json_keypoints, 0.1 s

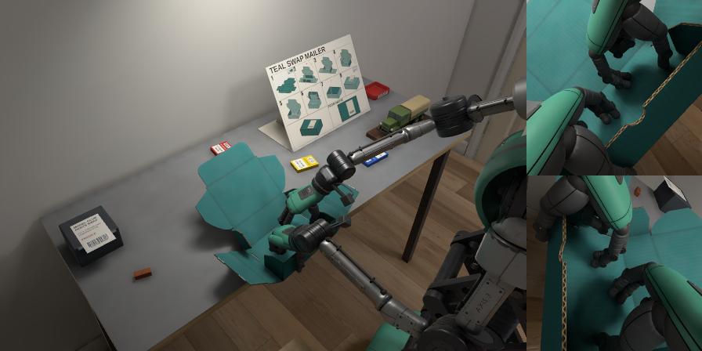R 484 112 17, 0 0 -100, 65 76 0, 47, tips 14 16 124, 24 79 125, 6 76 125, -10 41 61, -21 40 55. L 452 213 16, 2 0 -100, -92 40 -2, 66, tips 15 -3 124, 24 -83 125, 6 -84 125, -9 -40 65, -22 -39 58. Base. Camera 85 839 919, 44 -61 -65, -81 -59 0
{"right": {"points": [483.9, 111.9, 136.9, 462.6, 86.5, 16.9, 505.7, 137.2, 16.9], "thumb": [13.9, 15.8, 123.9], "index": [23.9, 78.6, 124.9], "middle": [6.2, 76.1, 124.5], "ring": [-10.4, 41.1, 60.7], "little": [-21.4, 39.9, 54.8]}, "left": {"points": [449.5, 212.9, 136.4, 412.4, 230.0, 15.7, 490.9, 195.6, 17.2], "thumb": [14.7, -2.9, 124.3], "index": [23.9, -83.1, 125.3], "middle": [6.2, -84.1, 124.9], "ring": [-9.5, -40.3, 64.9], "little": [-21.6, -38.8, 58.2]}, "base": [0.0, 0.0, 0.000]}

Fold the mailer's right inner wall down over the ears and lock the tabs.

{"right": {"points": [483.5, 109.8, 139.2, 464.0, 86.5, 19.1, 503.7, 133.0, 19.2], "thumb": [15.3, 20.3, 124.1], "index": [23.8, 76.2, 124.9], "middle": [6.2, 76.2, 124.5], "ring": [-9.7, 41.3, 61.0], "little": [-20.7, 40.0, 55.3]}, "left": {"points": [453.5, 212.7, 121.6, 410.4, 232.3, 2.8, 491.3, 196.9, 0.5], "thumb": [14.7, -3.9, 124.4], "index": [24.0, -88.4, 125.8], "middle": [6.3, -86.2, 125.0], "ring": [-9.5, -40.4, 65.1], "little": [-21.5, -38.8, 58.2]}, "base": [-0.1, 0.0, 0.000]}
